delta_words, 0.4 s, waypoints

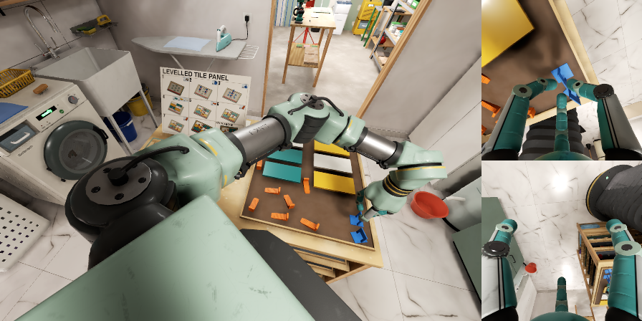R 551 374 -231, 0 100 0, -65 0 76, 142, tips 0 -82 147, 71 41 147, -71 41 147. L 394 567 259, 0 100 0, 97 0 -24, 19, tips 0 18 146, 15 -9 146, -15 -9 146. Base. Head 50 50. Camera 641, 0 76 64, 100 0 0

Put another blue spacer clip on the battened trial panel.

R right 0 L left 3 down 26 away 2 close 9t500495500i496502500m503502500 B500500500 E499500
